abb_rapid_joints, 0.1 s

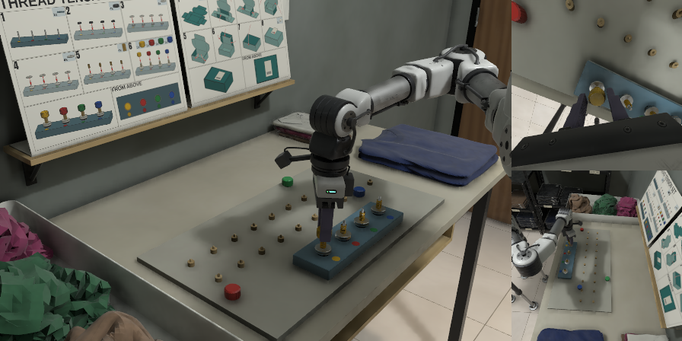R joints 45 95 -92 137 -89 85 -136, 542 131 92, 1 1 -100, 74 -67 0, 36. Torso joints 638. Base. Camera -42 793 597, 70 -59 -40, -64 -77 0
MoveAbsJ [45.2,94.6,-92.3,137.4,-89.2,84.8,-135.8], vmax, fine, tool0;
g_MoveTo 36.4;
Set_torso [637.8];
Set_base [0.0,0.0,0.0];

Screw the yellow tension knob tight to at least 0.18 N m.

MoveAbsJ [45.5,94.6,-92.3,137.5,-89.0,84.6,-153.6], vmax, fine, tool0;
g_MoveTo 18.4;
